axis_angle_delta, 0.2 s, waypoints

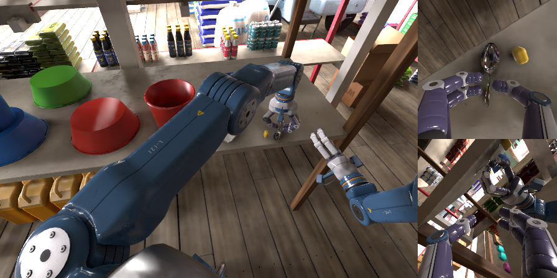R 704 18 804, 68 73 6, -59 49 64, 39, tips 0 -29 145, 12 27 146, -12 27 146. L 737 155 734, 9 -12 -99, -21 97 -14, 14, tips 0 16 128, 12 -15 130, -12 -15 130. Camera 139 47 1289, 53 40 -75, 59 -81 -1

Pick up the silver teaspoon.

right position: 0.0 0.0 0.0; gripper: 3.9; thumb: 0.0 0.0 0.0; index: 0.0 0.0 0.0; middle: 0.0 0.0 0.0
left position: 0.1 0.0 -0.7; rotation: -1.00 -0.02 -0.05 1.3; gripper: 1.3; thumb: 0.0 0.0 0.1; index: 0.0 0.0 0.0; middle: 0.0 0.0 0.0
